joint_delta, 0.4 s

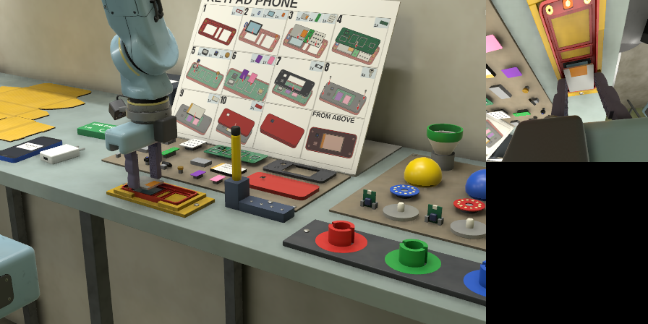R joints 27 31 18 130 -32 25 96, 432 -85 29, 0 0 -100, -100 0 0, 38. Torso joints 524. Base. Camera -332 -830 421, 76 56 -34, 59 -81 -2

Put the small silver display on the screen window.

R508506504495502504492499
